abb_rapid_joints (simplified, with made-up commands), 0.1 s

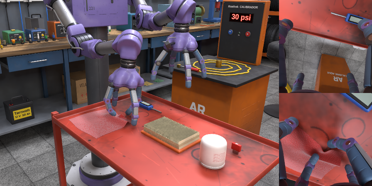R joints 40 -8 63 35 -132 57, 691 -204 850, -2 -12 -99, 99 -12 0, 177, tips 0 -96 179, 20 0 179, 0 100 178, -40 0 179. L joints 58 -19 47 40 -134 131, 736 39 970, 0 0 -100, -38 -92 0, 195, tips 0 110 179, 110 0 179, 0 -110 179, -110 0 179. Camera 1544 -686 1287, -79 51 -35, 55 84 0
T_ROB_R: MoveAbsJ [39.9,-8.5,63.4,34.9,-132.2,57.4], v10, fine, tool0;
T_ROB_R: g_MoveTo 176.6;
T_ROB_R: Set_thumb [0.0,-96.2,178.9];
T_ROB_R: Set_index [19.7,-0.1,179.0];
T_ROB_R: Set_middle [-0.2,100.0,178.5];
T_ROB_R: Set_ring [-39.6,0.4,179.5];
T_ROB_L: MoveAbsJ [58.2,-19.1,46.6,39.6,-134.4,131.1], v10, fine, tool0;
T_ROB_L: g_MoveTo 195.4;
T_ROB_L: Set_thumb [0.0,109.8,178.8];
T_ROB_L: Set_index [109.9,0.0,178.8];
T_ROB_L: Set_middle [0.0,-109.9,178.8];
T_ROB_L: Set_ring [-109.9,0.0,178.8];

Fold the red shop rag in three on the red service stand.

T_ROB_R: MoveAbsJ [39.5,-8.3,63.2,34.3,-131.2,56.8], v40, fine, tool0;
T_ROB_R: g_MoveTo 176.4;
T_ROB_R: Set_thumb [0.0,-96.5,178.8];
T_ROB_R: Set_index [20.1,-0.1,179.0];
T_ROB_R: Set_middle [-0.2,99.0,178.7];
T_ROB_R: Set_ring [-39.7,0.4,179.4];
